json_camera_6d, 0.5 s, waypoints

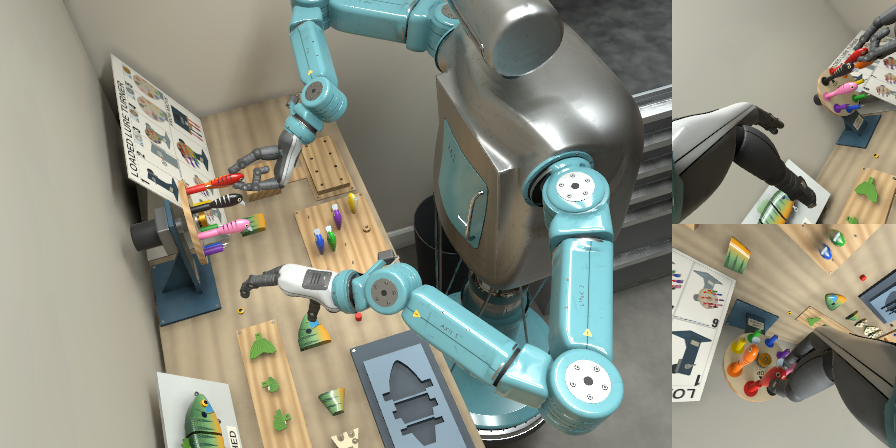R -189 -89 1268, -96 26 -11, 22 92 32, 6, tips 16 32 124, 15 61 126, 6 45 62. L -90 128 1084, -44 47 76, 87 44 23, 96, tips 15 12 123, 21 -106 124, 4 -106 125. Base. Camera 1182, -8 -62 -78
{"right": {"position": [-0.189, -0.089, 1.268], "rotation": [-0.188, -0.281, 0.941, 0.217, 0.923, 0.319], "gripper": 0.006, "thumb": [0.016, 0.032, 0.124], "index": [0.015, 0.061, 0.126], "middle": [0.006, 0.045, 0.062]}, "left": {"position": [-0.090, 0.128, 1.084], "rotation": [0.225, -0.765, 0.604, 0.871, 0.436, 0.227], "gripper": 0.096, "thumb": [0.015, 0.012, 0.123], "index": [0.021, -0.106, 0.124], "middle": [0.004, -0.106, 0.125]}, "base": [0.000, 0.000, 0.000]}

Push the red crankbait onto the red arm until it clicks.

{"right": {"position": [-0.198, -0.087, 1.267], "rotation": [-0.187, -0.280, 0.941, 0.218, 0.923, 0.318], "gripper": 0.000, "thumb": [0.017, 0.045, 0.120], "index": [0.018, 0.047, 0.120], "middle": [0.006, 0.044, 0.063]}, "left": {"position": [-0.090, 0.128, 1.084], "rotation": [0.225, -0.765, 0.604, 0.871, 0.436, 0.227], "gripper": 0.096, "thumb": [0.015, 0.012, 0.123], "index": [0.021, -0.106, 0.124], "middle": [0.004, -0.106, 0.125]}, "base": [0.000, 0.000, 0.000]}
